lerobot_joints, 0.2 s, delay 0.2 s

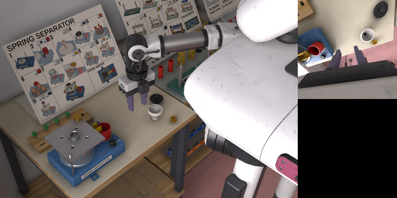R joints 72 98 -89 126 -83 86 62, 625 -54 125, 0 0 -100, -13 -99 0, 41. Torso joints 639. Base. Camera -70 582 989, 53 -53 -67, -70 -71 0
{"j1.pos": 71.5, "j2.pos": 97.8, "j3.pos": -89.2, "j4.pos": 126.1, "j5.pos": -83.2, "j6.pos": 85.8, "j7.pos": 61.9, "grip.pos": 37, "t1.pos": 639.5, "forward.pos": 0.0, "left.pos": 0.0, "turn_left.pos": 0.0}

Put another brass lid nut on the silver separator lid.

{"j1.pos": 84.2, "j2.pos": 94.6, "j3.pos": -93.1, "j4.pos": 129.1, "j5.pos": -88.7, "j6.pos": 84.7, "j7.pos": 16.0, "grip.pos": 37, "t1.pos": 639.4, "forward.pos": -0.1, "left.pos": 0.1, "turn_left.pos": 0.0}
